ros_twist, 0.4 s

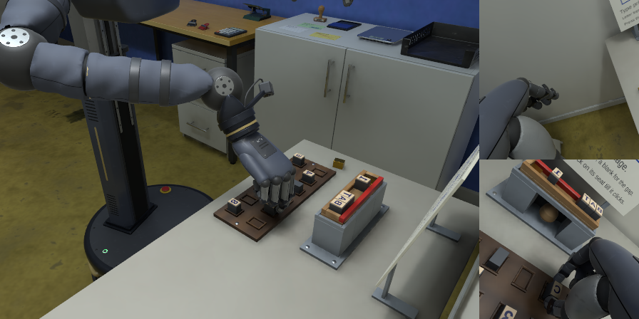R 579 -369 32, 0 0 -100, 96 -30 0, 9, tips 15 30 125, 15 65 126, 6 43 74, -10 40 66, -22 39 60. L 544 4 316, 0 0 -100, -100 0 0, 96, tips 15 12 123, 21 -106 124, 4 -106 125, -13 -107 122, -28 -104 102. Base. Camera 748 -896 481, -34 77 -54, 91 40 0

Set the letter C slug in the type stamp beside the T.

right_twist: {linear: {x: 0.000, y: 0.000, z: 0.015}, angular: {x: 0.00, y: 0.00, z: 0.00}}
right_gripper: {position: 0.000}
right_thumb: {thumb_x: 0.002, thumb_y: 0.025, thumb_z: -0.009}
right_index: {index_x: 0.003, index_y: -0.024, index_z: -0.009}
right_middle: {middle_x: 0.000, middle_y: 0.000, middle_z: -0.008}
right_ring: {ring_x: 0.000, ring_y: 0.000, ring_z: -0.008}
right_little: {little_x: 0.001, little_y: 0.000, little_z: -0.006}
left_twist: {linear: {x: 0.000, y: 0.000, z: 0.000}, angular: {x: 0.00, y: 0.00, z: 0.00}}
left_gripper: {position: 0.096}
left_thumb: {thumb_x: 0.000, thumb_y: 0.000, thumb_z: 0.000}
left_index: {index_x: 0.000, index_y: 0.000, index_z: 0.000}
left_middle: {middle_x: 0.000, middle_y: 0.000, middle_z: 0.000}
left_ring: {ring_x: 0.000, ring_y: 0.000, ring_z: 0.000}
left_little: {little_x: 0.000, little_y: 0.000, little_z: 0.000}
cmd_vel: {linear: {x: 0.000, y: 0.000}, angular: {z: 0.000}}
